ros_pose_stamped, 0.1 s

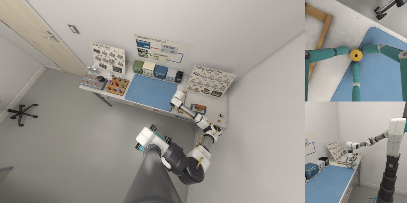R 445 73 13, 0 0 -100, -30 95 0, 33, tips 0 -23 199, 20 11 199, -20 12 200. Base. Camera 24 30 1104, 28 22 -93, 61 -79 0
pose: {position: {x: 0.4452, y: 0.0729, z: 0.0135}, orientation: {x: -0.153, y: 0.988, z: -0.001, w: 0.001}}
gripper: {position: 0.0329}
thumb: {thumb_x: 0.0000, thumb_y: -0.0228, thumb_z: 0.1993}
index: {index_x: 0.0196, index_y: 0.0111, index_z: 0.1994}
middle: {middle_x: -0.0200, middle_y: 0.0118, middle_z: 0.1998}
base: {forward: 0.0000, left: 0.0000, turn_left: 0.000}

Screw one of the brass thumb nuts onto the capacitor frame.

pose: {position: {x: 0.4460, y: 0.0728, z: 0.0134}, orientation: {x: -0.153, y: 0.988, z: 0.000, w: 0.001}}
gripper: {position: 0.0265}
thumb: {thumb_x: 0.0000, thumb_y: -0.0188, thumb_z: 0.1993}
index: {index_x: 0.0156, index_y: 0.0091, index_z: 0.1994}
middle: {middle_x: -0.0150, middle_y: 0.0088, middle_z: 0.1998}
base: {forward: 0.0000, left: -0.0001, turn_left: 0.000}
